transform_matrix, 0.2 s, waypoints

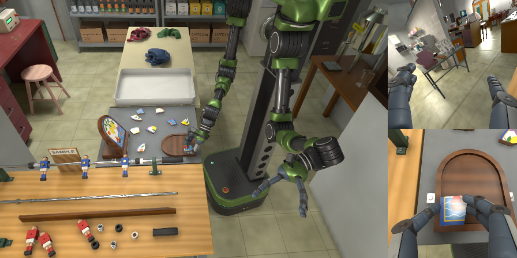R 464 147 37, 53 -18 -83, -19 -98 9, 42, tips 0 -30 145, 12 27 146, -12 32 147. L 387 738 417, 79 58 -18, 47 -77 -42, 126, tips 0 75 145, 12 -74 147, -12 -74 147. Base. Camera 769 1011 1082, -26 -67 -70, -95 32 4
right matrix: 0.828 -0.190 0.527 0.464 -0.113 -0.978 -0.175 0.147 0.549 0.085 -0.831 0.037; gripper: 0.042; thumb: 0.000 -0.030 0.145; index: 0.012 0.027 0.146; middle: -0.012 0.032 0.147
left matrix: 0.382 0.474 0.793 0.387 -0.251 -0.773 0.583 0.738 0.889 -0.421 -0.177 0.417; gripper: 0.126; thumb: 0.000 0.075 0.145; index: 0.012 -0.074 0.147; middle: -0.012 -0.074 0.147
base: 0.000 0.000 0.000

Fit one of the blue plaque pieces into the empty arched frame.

right gripper: 0.045; thumb: 0.000 -0.032 0.145; index: 0.012 0.029 0.146; middle: -0.012 0.033 0.147
left matrix: 0.382 0.474 0.793 0.387 -0.251 -0.773 0.583 0.738 0.890 -0.421 -0.176 0.417
